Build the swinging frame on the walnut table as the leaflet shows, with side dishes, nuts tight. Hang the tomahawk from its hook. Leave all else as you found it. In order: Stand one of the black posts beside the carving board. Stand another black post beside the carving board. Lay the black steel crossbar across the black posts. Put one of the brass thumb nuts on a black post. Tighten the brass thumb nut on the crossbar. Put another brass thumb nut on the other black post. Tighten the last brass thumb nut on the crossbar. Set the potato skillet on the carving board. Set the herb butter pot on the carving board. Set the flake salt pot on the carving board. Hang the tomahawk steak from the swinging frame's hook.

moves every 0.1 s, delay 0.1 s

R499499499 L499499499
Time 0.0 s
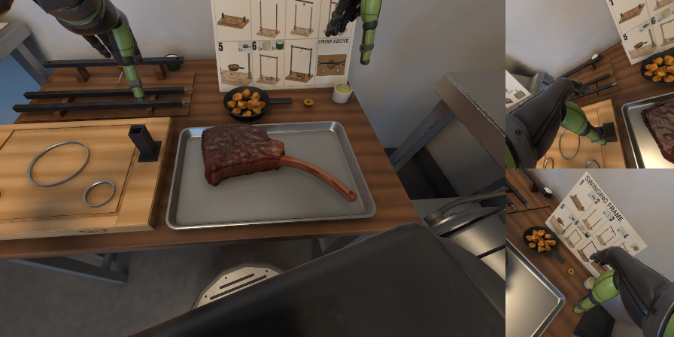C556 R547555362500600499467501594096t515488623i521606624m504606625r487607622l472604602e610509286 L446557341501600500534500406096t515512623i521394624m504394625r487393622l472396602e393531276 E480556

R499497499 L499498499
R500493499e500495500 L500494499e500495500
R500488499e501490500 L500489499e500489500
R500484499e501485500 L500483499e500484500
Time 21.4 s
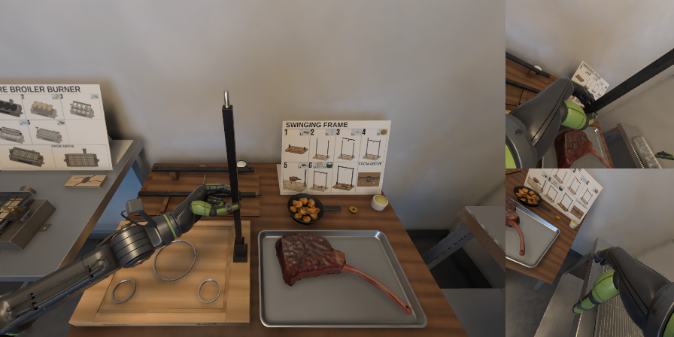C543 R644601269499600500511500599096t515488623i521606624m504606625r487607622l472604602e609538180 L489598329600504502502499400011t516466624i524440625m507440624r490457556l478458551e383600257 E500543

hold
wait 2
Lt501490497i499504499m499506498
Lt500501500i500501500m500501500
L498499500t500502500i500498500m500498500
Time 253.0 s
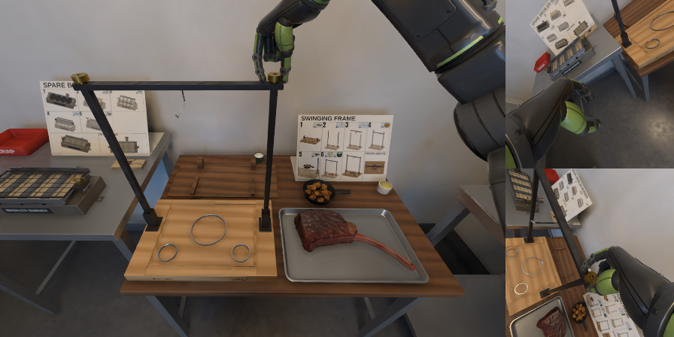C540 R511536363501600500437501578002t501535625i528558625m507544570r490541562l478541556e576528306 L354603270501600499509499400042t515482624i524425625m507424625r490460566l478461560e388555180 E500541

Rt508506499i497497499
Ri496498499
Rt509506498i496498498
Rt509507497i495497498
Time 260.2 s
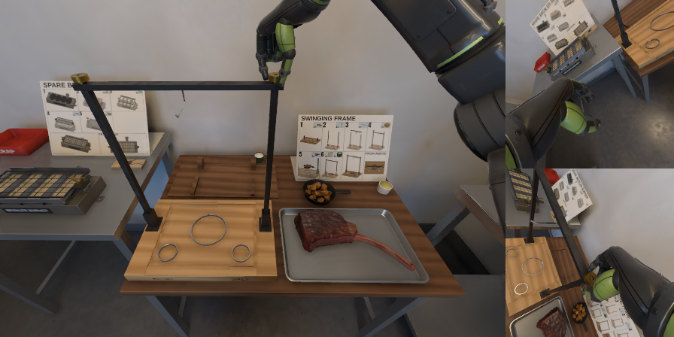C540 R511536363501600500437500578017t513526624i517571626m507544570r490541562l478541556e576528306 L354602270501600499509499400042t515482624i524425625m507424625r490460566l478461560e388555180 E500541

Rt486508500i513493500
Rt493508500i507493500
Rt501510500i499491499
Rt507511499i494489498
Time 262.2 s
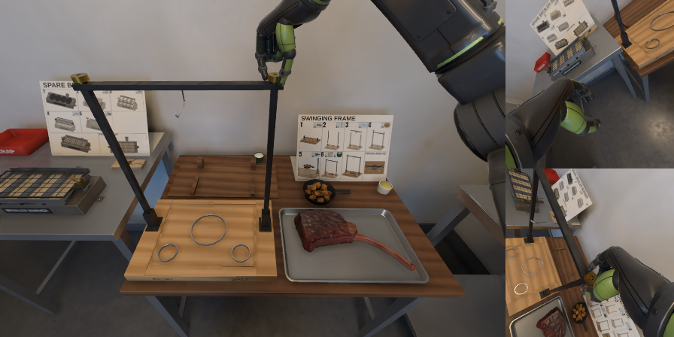C540 R511536364501600500437500578017t511526624i519571625m507544570r490541562l478541556e576528306 L354602270501600499509499400042t515482624i524425625m507424625r490460566l478461560e388555180 E500541

Rt490508500i510492500
Rt498509500i503492500
Rt505510500i496491499
Rt508512499i494490498
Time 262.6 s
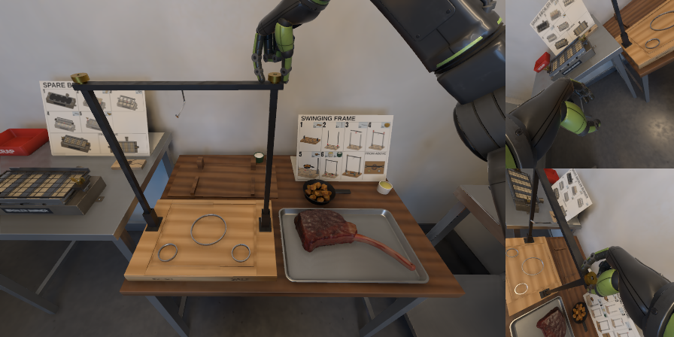C540 R511536363501600500437501578005t499533625i531561626m507544570r490541562l478541556e576528306 L354603270501600499509499400042t515482624i524425625m507424625r490460566l478461560e388555180 E500541

Rt509508499i496494498
Ri497497499
Rt507506499
Rt507506499i496497499
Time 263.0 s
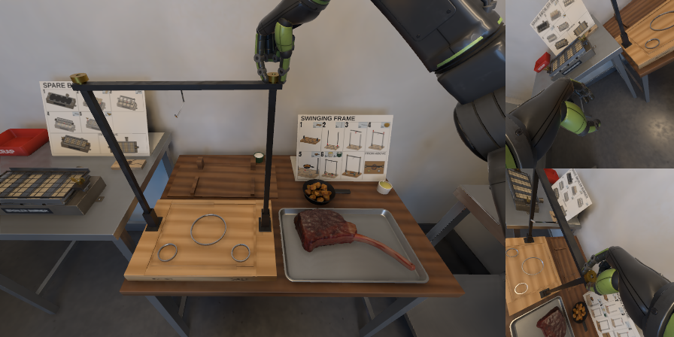C540 R511536363501600500437500578002t503535625i527558625m507544570r490541562l478541556e576528306 L354603270501600499509499400042t515482624i524425625m507424625r490460566l478461560e388555180 E500541

Rt507506498
Rt508507498i496497498
Rt508507498i496497498
Rt507507498
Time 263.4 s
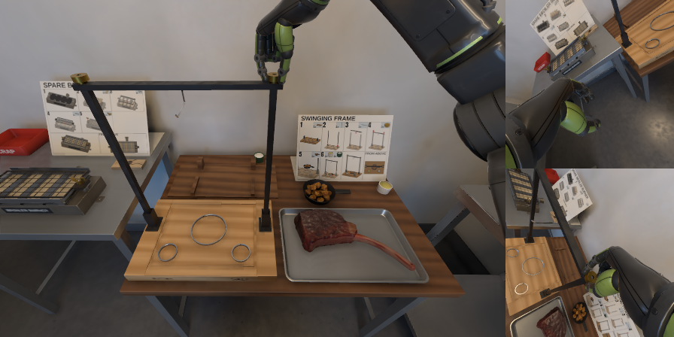C540 R511536363501600500437500578005t507533625i523560625m507544570r490541562l478541556e576528306 L354603270501600499509499400042t515482624i524425625m507424625r490460566l478461560e388555180 E500541

Rt506507498i497496498
Rt499498500i499504501
Rt497495500i501507501
Rt496494500i502507501
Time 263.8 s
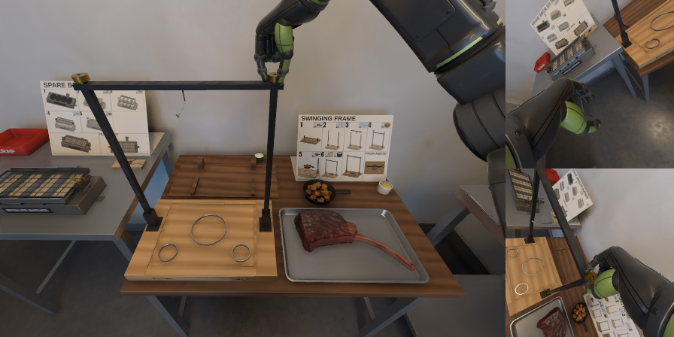C540 R511536363501600500437500578008t510532625i521564626m507544570r490541562l478541556e576529306 L354603270501600499509499400042t515482624i524425625m507424625r490460566l478461560e388555180 E500541

Rt495497500i504503500
Rt493501500i506499500
Rt492505500i508496500
Rt493506500i507495500
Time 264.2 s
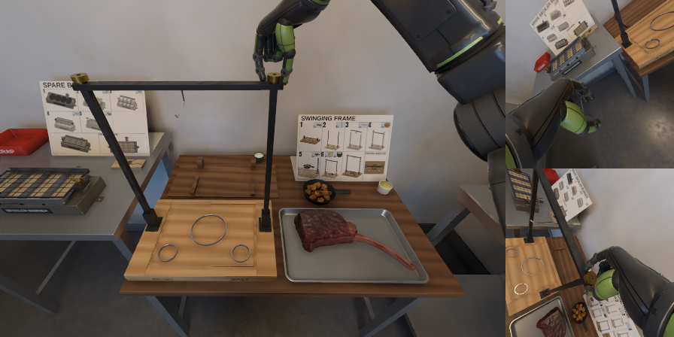C541 R511536364501600500437500578013t502528625i527568626m507544570r490541562l478541556e576528306 L354603270501600499509499400042t515482624i524425625m507424625r490460566l478461560e388555180 E500541

Rt498507499i502494499
Rt504509499i497492498
Rt509511499i494490498
Rt510508500
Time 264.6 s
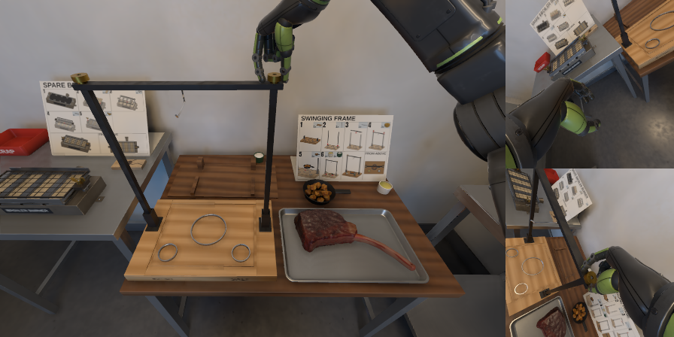C540 R511536363501600500437501578002t499535624i529560625m507544570r490541562l478541556e576528306 L354603270501600499509499400042t515482624i524425625m507424625r490460566l478461560e388555180 E500541

hold
hold
Rt507506499
Ri497496498
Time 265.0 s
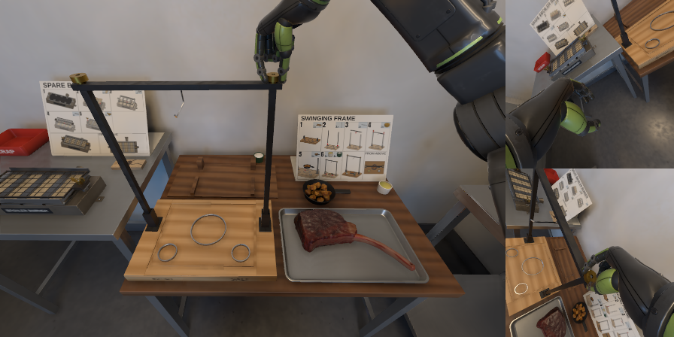C540 R511536363501600500437500578002t502535625i527558625m507544570r490541562l478541556e576528306 L354603270501600499509499400042t515482624i524425625m507424625r490460566l478461560e388555180 E500541

Rt507507499
Rt507507499
hold
Ri498496499
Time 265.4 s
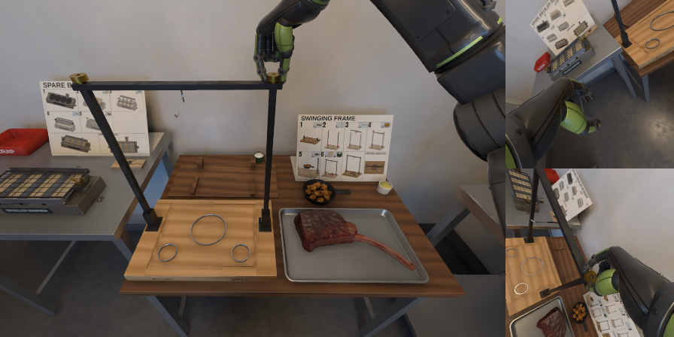C540 R511536363501600500437500578003t503534625i526559625m507544570r490541562l478541556e576528306 L354603270501600499509499400042t515482624i524425625m507424625r490460566l478461560e388555180 E500541

Rt505509498i498494498
Rt502505499i500498499
Rt498499499i503503500
Rt496497500i503506501
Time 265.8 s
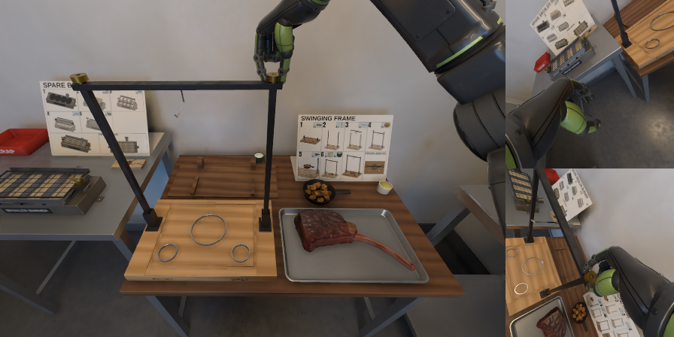C540 R511536363501600500437500578004t502534624i527560625m507544570r490541562l478541556e576528306 L354603270501600499509499400042t515482624i524425625m507424625r490460566l478461560e388555180 E500541

Rt499496500i500507501
Rt505495500i495507500
Rt511495500i489506500
Rt513495500i488504500
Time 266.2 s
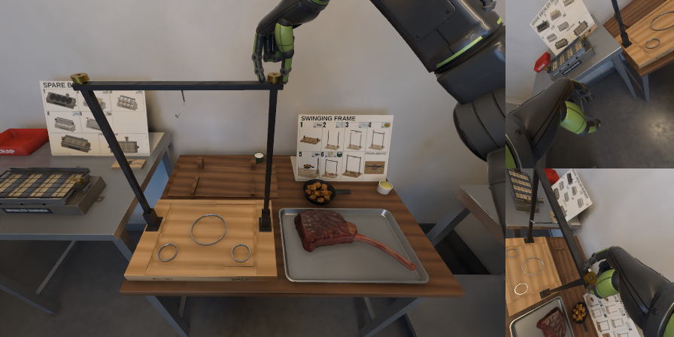C540 R511536363501600500437500578012t504529624i525568626m507544570r490541562l478541556e576528306 L354603270501600499509499400042t515482624i524425625m507424625r490460566l478461560e388555180 E500541

Rt499500500i501499500
Rt502498500i498499500m500499503r500500502l500499501
Rt503498500i497499500m499499505r500499503l500498503
Rr500499503
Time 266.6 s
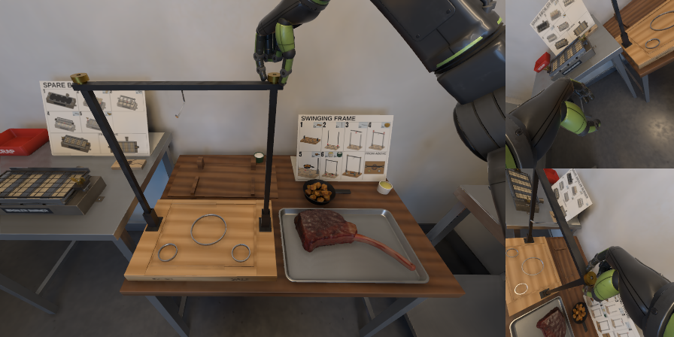C540 R511536363501600500437500578016t510526625i519570626m507544571r490541563l478541557e576528306 L354603270501600499509499400042t515482624i524425625m507424625r490460566l478461560e388555180 E500541

R502494499i497500499r500500502l501499502
R502487499i499499499r500500501
R501487498
R501493498
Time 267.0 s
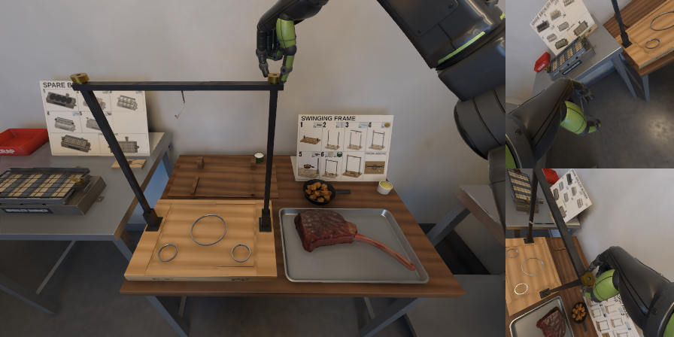C541 R511533363501600500437500578018t514524624i515570625m506543575r490540566l479539559e574526306 L354603270501600499509499400042t515482624i524425625m507424625r490460566l478461560e388555180 E500541

R501498499
hold
hold
hold
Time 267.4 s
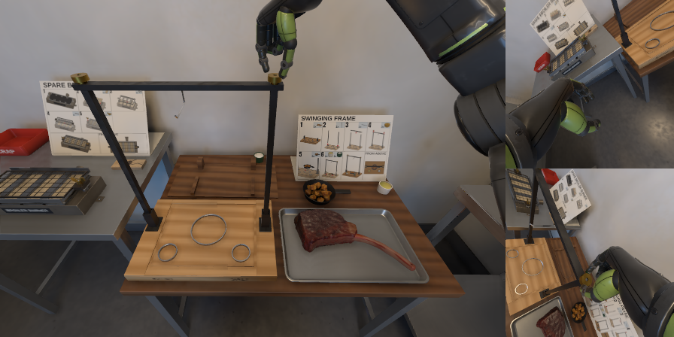C540 R511532363501600500437500578018t515524624i515570625m506543575r490540566l479539559e574526306 L354603270501600499509499400042t515482624i524425625m507424625r490460566l478461560e388555180 E500541

R502499499
R503499498
hold
hold
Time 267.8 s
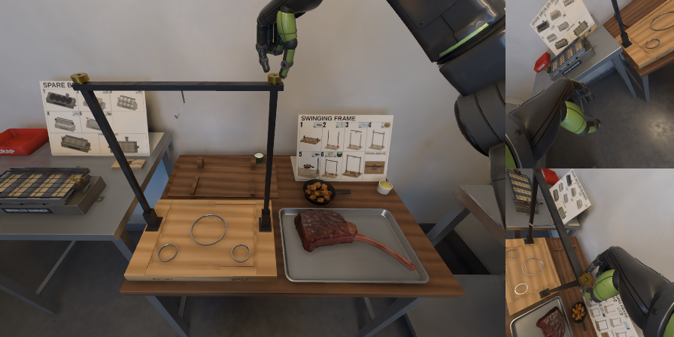C540 R511532363501600501437500578018t515524624i515570625m506543575r490540566l479539559e575526305 L354603270501600499509499400042t515482624i524425625m507424625r490460566l478461560e388555180 E500541

R501499499
hold
Ri500501501
Rt500494501i500507502m500501504
Rt501485502i502518502m499505524
Rt501474501i505526500m498529545
Rt501472498i506521499m499552543
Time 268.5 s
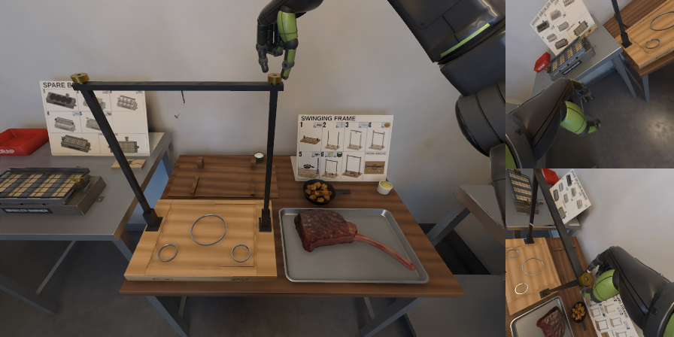C540 R511532363501600500437500578035t515514626i516583628m505544590r490540566l479539559e575526306 L354603270501600499509499400042t515482624i524425625m507424625r490460566l478461560e388555180 E500541

Rt500480497i504513498m501551525
Rt500488497i504510497
Ri503507498m502516500
Rm501509499
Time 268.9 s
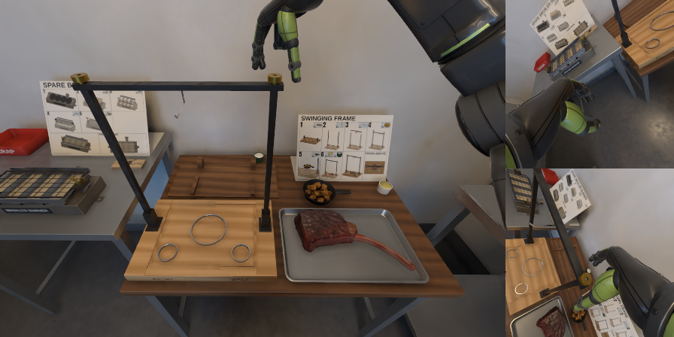C540 R511532363501600500437500578096t515489623i522603625m506599626r490540566l479539559e575526305 L354603270501600499509499400042t515482624i524425625m507424625r490460566l478461560e388555180 E500541

hold
R502500500t500508501i500488501m500491499
R502504501500502500500t500512501m500488500
R503507502500504501500t500515501i500487500m500488500
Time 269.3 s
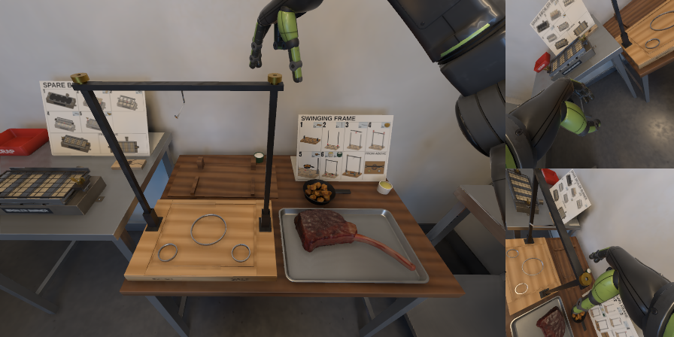C540 R511532363501600501437500578092t515492624i524598626m506600625r490540566l479539559e575527306 L354603270501600499509499400042t515482624i524425625m507424625r490460566l478461560e388555180 E500541

R503508502499505501500t500513500i500489500m500487500
R503507502499504501500t500513500i500488500m500488500
R502504501t500513500i500488500m500488500
Rt500512500i500488500m500488500
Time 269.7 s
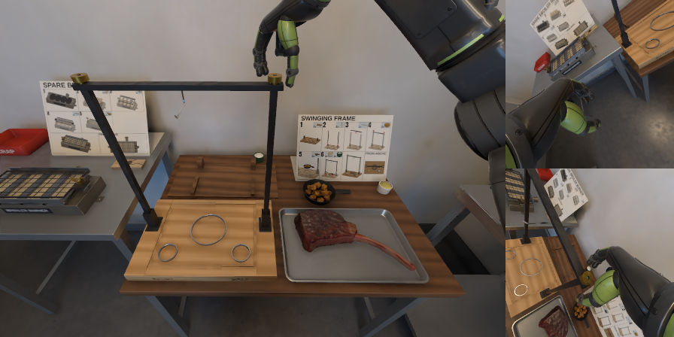C540 R512536364500600499442501582060t515509624i524583625m506584625r490540566l479539559e576528306 L354603270501600499509499400042t515482624i524425625m507424625r490460566l478461560e388555180 E500541

Rt500510500i500488500m500488500
Rt500509500i500488500m500488500
Rt500509500i500488500m500488500
Rt500510500i500489500m500488500
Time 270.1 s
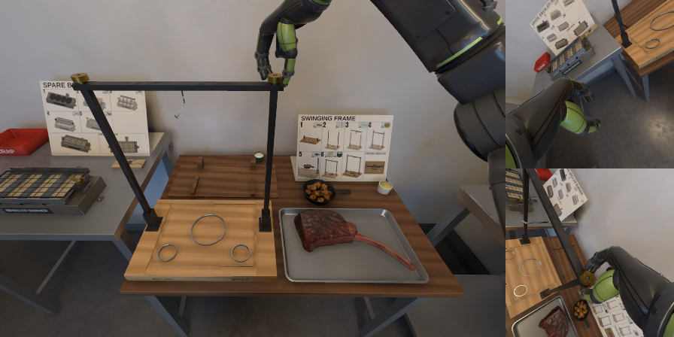C540 R512536365500600500442501582032t515522624i524568625m506569625r490540566l479539559e576528306 L354603270501600499509499400042t515482624i524425625m507424625r490460566l478461560e388555180 E500541

Rt500510500i500494500m500495500
Rt500502499i499497499m500499499
Rt501516495i498491497m499494497r500500498l500500499
Rt503529489i497484494m499486493r500500497l500500497
Rt504536485i497481492m499484492
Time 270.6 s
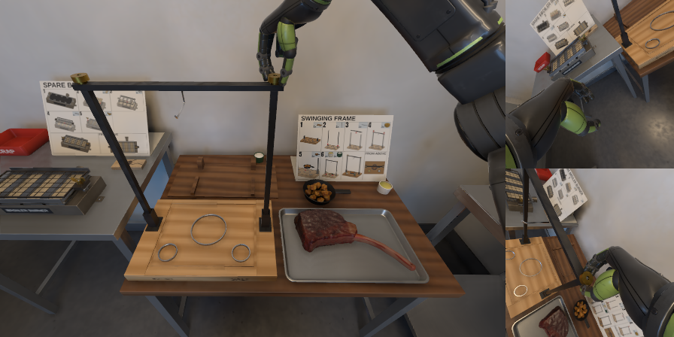C540 R512536365500600499442501582023t515526624i524564626m506563625r490540565l479539559e576528306 L354603270501600499509499400042t515482624i524425625m507424625r490460566l478461560e388555180 E500541

Rt504534486r500500497l501500497
Rt504531488i497481493m500486494r500500497
Rt504525492i498484495m500489496l501501498
Rr500500497l500500498
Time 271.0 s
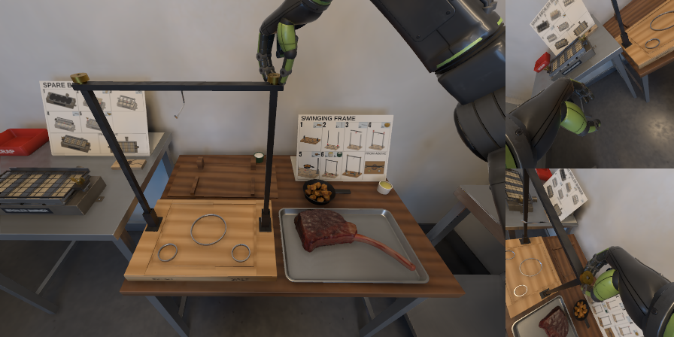C540 R512536365500600499442501582021t514527624i524564625m506562625r490540561l479539555e576529306 L354603270501600499509499400042t515482624i524425625m507424625r490460566l478461560e388555180 E500541

Rl500500498
R501499499500502500500r500501497l500500498
R501499499500506500500
R501499499500509500500
